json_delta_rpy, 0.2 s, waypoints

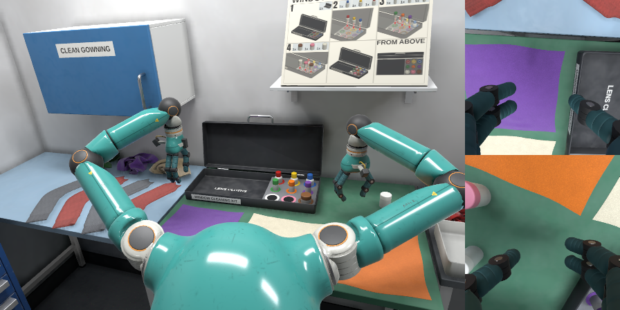R 450 -338 95, 1 1 -100, -22 98 1, 51, tips 0 -34 145, 12 33 147, -12 33 147. L 472 237 168, 0 0 -100, 98 -22 0, 59, tips 0 39 145, 12 -38 147, -12 -37 146. Base. Camera -530 -111 698, 90 14 -42, 12 -99 -8

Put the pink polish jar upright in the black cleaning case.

{"right": {"position": {"x": -15.4, "y": -35.4, "z": 0.0}, "rotation": {"roll": -0.2, "pitch": 0.2, "yaw": 0.0}, "grip": 0.43, "thumb": {"thumb_x": 0.0, "thumb_y": -2.0, "thumb_z": 0.0}, "index": {"index_x": 0.0, "index_y": 2.0, "index_z": 0.0}, "middle": {"middle_x": 0.0, "middle_y": 1.4, "middle_z": 0.0}}, "left": {"position": {"x": 0.0, "y": 0.0, "z": 0.1}, "thumb": {"thumb_x": 0.0, "thumb_y": 0.3, "thumb_z": 0.0}, "index": {"index_x": 0.0, "index_y": 0.4, "index_z": 0.1}, "middle": {"middle_x": 0.0, "middle_y": 0.2, "middle_z": 0.1}}}
